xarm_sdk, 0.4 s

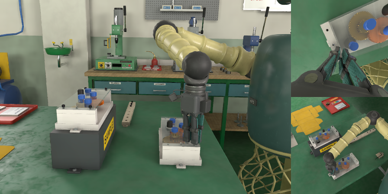R 540 274 944, 0 0 -100, -71 -70 0, 9. Base. Camera 762 1029 1271, -9 -97 -25, -100 9 2
arm.set_servo_cartesian([539.8, 273.8, 943.8, 180.0, 0.2, -45.5])
arm.set_gripper_position(67)
base.move(0.0, 0.0, 0.0)

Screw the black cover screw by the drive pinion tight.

arm.set_servo_cartesian([533.4, 270.9, 945.1, 179.7, 0.2, -92.8])
arm.set_gripper_position(0)
